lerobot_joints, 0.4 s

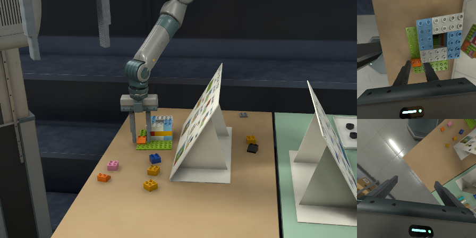R joints 110 5 -97 56 -70 97 -129, 713 -5 1376, 0 0 -100, 0 100 0, 128. L joints 11 80 -83 129 23 -52 39, 179 426 844, 0 0 -100, 58 81 0, 42. Torso joints 924. Base. Camera 1545 -321 1604, -76 51 -40, 56 83 -2
{"right_j1.pos": 110.4, "right_j2.pos": 5.2, "right_j3.pos": -97.2, "right_j4.pos": 55.9, "right_j5.pos": -70.3, "right_j6.pos": 96.9, "right_j7.pos": -129.3, "right_grip.pos": 100, "left_j1.pos": 10.9, "left_j2.pos": 80.2, "left_j3.pos": -82.9, "left_j4.pos": 129.1, "left_j5.pos": 22.5, "left_j6.pos": -51.5, "left_j7.pos": 38.5, "left_grip.pos": 33, "t1.pos": 923.9, "forward.pos": 0.0, "left.pos": 0.0, "turn_left.pos": 0.0}

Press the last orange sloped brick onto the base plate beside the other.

{"right_j1.pos": 110.3, "right_j2.pos": 5.2, "right_j3.pos": -97.2, "right_j4.pos": 56.1, "right_j5.pos": -70.3, "right_j6.pos": 96.9, "right_j7.pos": -129.2, "right_grip.pos": 100, "left_j1.pos": 11.7, "left_j2.pos": 83.5, "left_j3.pos": -82.1, "left_j4.pos": 134.1, "left_j5.pos": 24.1, "left_j6.pos": -53.3, "left_j7.pos": 38.3, "left_grip.pos": 33, "t1.pos": 924.1, "forward.pos": 0.0, "left.pos": 0.1, "turn_left.pos": 0.0}
